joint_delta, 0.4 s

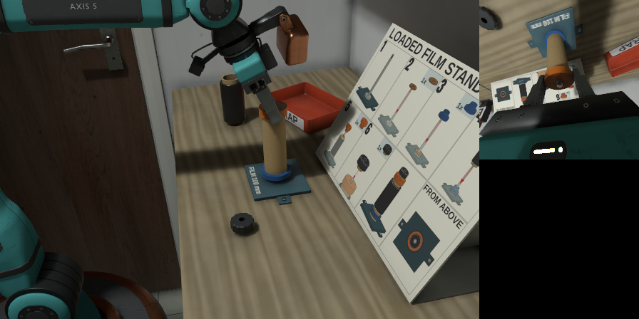R joints 6 -16 110 0 63 0, 577 -55 1017, 38 -4 -92, 11 99 0, 51. Camera 384 -800 1391, 14 84 -53, 97 -21 -8

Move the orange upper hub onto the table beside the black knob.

R506503443503554493485
